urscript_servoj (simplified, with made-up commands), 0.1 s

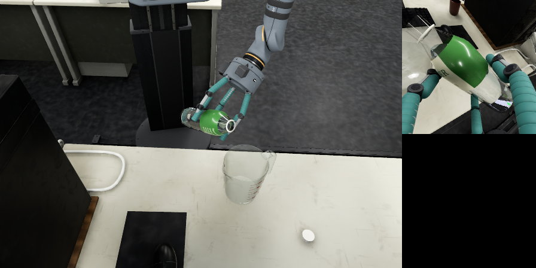R joints -26 -18 73 111 -102 64 -76, 559 86 179, 48 -66 -57, -6 -68 73, 89. Torso joints 854. Camera 1077 -26 737, -66 11 -74, 17 98 0
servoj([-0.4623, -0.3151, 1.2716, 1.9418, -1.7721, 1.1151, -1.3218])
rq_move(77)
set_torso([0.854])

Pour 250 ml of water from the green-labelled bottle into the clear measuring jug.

servoj([-0.4918, -0.2769, 1.2821, 1.8839, -1.7088, 1.1184, -1.4622])
rq_move(87)
